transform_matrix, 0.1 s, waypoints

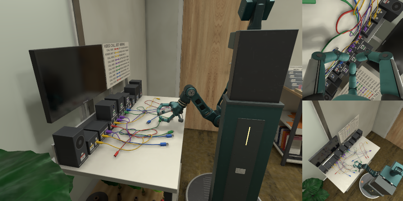R -42 468 88, -23 90 -37, -11 36 93, 21, tips 0 -19 136, 16 9 137, -16 9 136. Base. Camera -964 286 535, 91 22 -35, 23 -97 -1
matrix: -0.968 -0.109 -0.228 -0.042 -0.252 0.358 0.899 0.468 -0.016 0.928 -0.373 0.088; gripper: 0.021; thumb: 0.000 -0.019 0.136; index: 0.016 0.009 0.137; middle: -0.016 0.009 0.136
base: 0.000 0.000 0.000

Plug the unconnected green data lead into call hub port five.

matrix: -0.819 -0.528 -0.226 -0.028 -0.404 0.250 0.880 0.467 -0.408 0.811 -0.418 0.082; index: 0.016 0.010 0.137; middle: -0.016 0.010 0.137
base: -0.001 0.000 0.001
